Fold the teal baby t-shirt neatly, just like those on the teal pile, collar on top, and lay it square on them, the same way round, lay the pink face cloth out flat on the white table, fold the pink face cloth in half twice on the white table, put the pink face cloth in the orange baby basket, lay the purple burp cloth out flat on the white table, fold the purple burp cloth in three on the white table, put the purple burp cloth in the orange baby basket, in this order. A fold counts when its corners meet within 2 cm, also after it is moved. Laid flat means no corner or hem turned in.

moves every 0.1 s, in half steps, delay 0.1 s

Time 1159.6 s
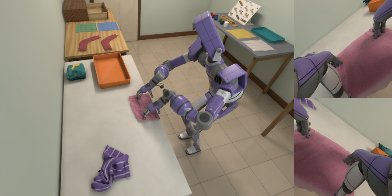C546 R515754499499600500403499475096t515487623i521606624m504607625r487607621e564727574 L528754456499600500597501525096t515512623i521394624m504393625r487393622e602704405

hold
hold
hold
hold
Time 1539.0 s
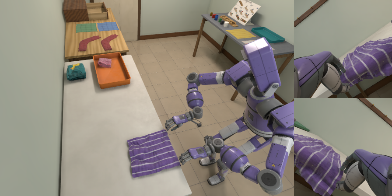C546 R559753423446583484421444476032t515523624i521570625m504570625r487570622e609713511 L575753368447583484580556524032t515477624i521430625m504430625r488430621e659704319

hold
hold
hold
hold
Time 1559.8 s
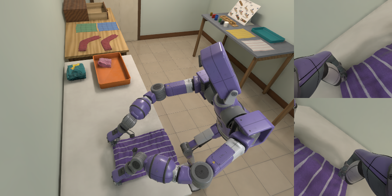C546 R467754391500600500404500472000t513548622i522549625m502548625r487547622e535699458 L481754338500600501596500528000t516453623i522447625m506453625r487453622e575692321

R486500496 L488502497
R483502494 L484502495
R481502492 L483504494
R480500494 L482504495
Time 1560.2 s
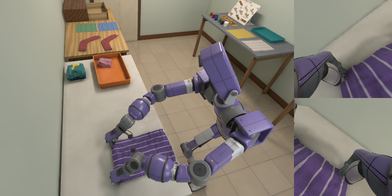C546 R464754389500600500404500472000t513548622i522548625m502548625r487547622e535699455 L478754337501600500596499528000t516453622i522447626m506453625r487453622e573692323

R480502494 L482504495499500502500
R482502495501500498500 L482504495
R484500495 L484504495
R486502496 L486504496
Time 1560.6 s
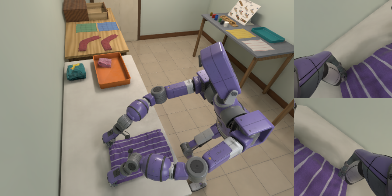C546 R460754388501600500404501472000t513548622i522548625m502548625r487547622e535698450 L475754336500600500596500528000t516453623i522447625m506453625r487453622e571692327

R489502495 L491504496
R494502498
L498504499
hold
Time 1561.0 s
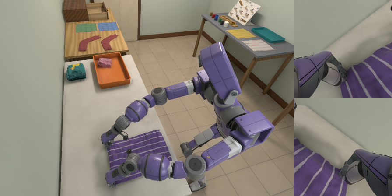C546 R458754388501600500404501471000t513548622i522548625m502548625r487547622e536697446 L473754335500600500596500528000t516453622i522447625m506453625r487453622e570693329

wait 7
R500490500 L500492500
R500478500499500502500t505518491i498488494m502496497r500504500 L501480498t503480489i498513493m499505496r499496501
R500462500t503495500i500507501m501511501r499514501 L501462498t500503499i499496499m498490500r499486502
R503454502t502475503i499523501m501526503r499524501 L503452499t499524502i500483500m499477501r499475501
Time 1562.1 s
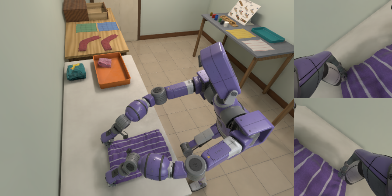C546 R458752388500600500404500472000t513548621i523547625m502548625r487548622e535697448 L473752335500600500596500528000t516453622i522447626m506453625r487452622e570692328

R507444507t501471504i498527501m500522501r500526501 L508446498t500527503i500481500m499477502r499474501
R513442513t501473503i499516500m501512499r501516499 L516442498t499525502i500482500m500485500r501485499
R519438522i498510499m501508498 L527438499m499490500r501493498
R526440526i498505500 L535438497t500506500e523464458
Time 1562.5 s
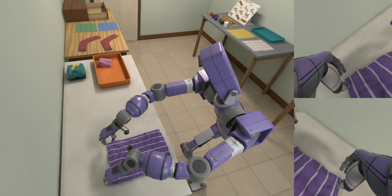C546 R460742389499600500404499472033t515523625i523571626m503571626r487575623e534693453 L475742335500600499596500528033t515477625i522428625m504430626r486425623e572687324

R531444530i499504500 L544444495
R534448532e499476557 L547448497501500498500
R535454535 L549452498
R539456535 L550454499
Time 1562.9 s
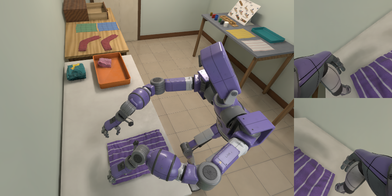C546 R466730395499600500404499472044t515517625i521576625m504576625r488576622e533689464 L483730334500600499596501528044t515483624i521424625m504424626r487423621e578681315

R541460532 L551460502
R541464532 L553466503
R546468532 L554468504
R550472533 L556470505e536480471
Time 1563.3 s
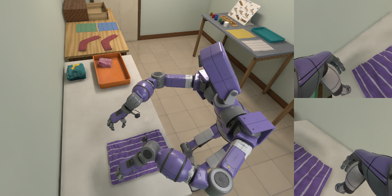C546 R474721402499600500404499472044t515517625i521576625m504577625r488576622e534686475 L494721335500600500596500528044t515483624i521424625m504424626r487423621e585677307

R549476532 L555476507
R542482527 L548482507
R532488521 L537488505
R523494512 L527492503
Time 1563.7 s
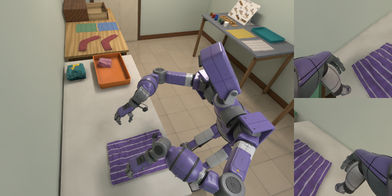C546 R484716409499600500404499472044t515517625i521576625m504577625r488576622e537685484 L506716336500600500596500528044t515483624i521424625m504424626r487423621e592674301

R513498506e503492509 L513496502
R505500503 L504498501
hold
hold
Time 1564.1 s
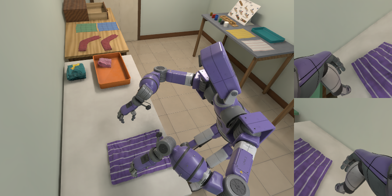C546 R487715411500600500404499472044t515517625i521576625m504577625r488576622e538684487 L509714336500600500596500528044t515483624i521424625m504424626r487423621e595673300

hold
hold
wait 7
B495500500
B483499501
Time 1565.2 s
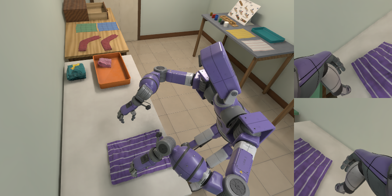C546 R487715411500600500404500472044t515517625i521576625m504577625r488576622e538684487 L509715337500600500596500528044t515483624i521424625m504424626r487423621e595674300

B467499501
B454498502
B449498502
B455498502
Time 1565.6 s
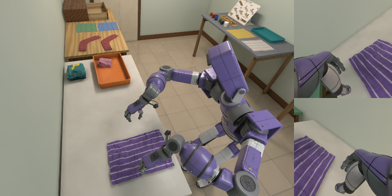C546 R501715415500600500404500471044t515517625i521576625m504577625r488576622e548684490 L523715340500600500596500529044t515483624i521424625m504424626r487423621e606674303

B470499501
hold
hold
hold
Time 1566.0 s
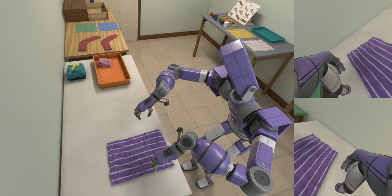C546 R512715418499600500404499471044t515517625i521576625m504577625r488576622e561684494 L534714344500600500596500529044t515483624i521424625m504424626r487423621e620674308

hold
hold
hold
R498500499
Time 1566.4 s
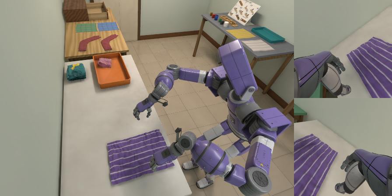C546 R511715418500600500404500471044t515517625i521576625m504577625r488576622e560684494 L533715343500600500596500529044t515483624i521424625m504424626r487423621e619674307

hold
hold
R500500500 L500500500
R493504496 L490504501
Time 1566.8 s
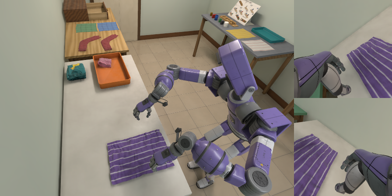C546 R511715417500600500404500471044t515517625i521576625m504577625r488576622e561684494 L533715343500600500596500529044t515483624i521424625m504424626r487423621e619674307

R486508489 L480510501
R475516479500498500500 L467516503500498500500
R469522475 L458522502
R462530470500498500500 L448530502
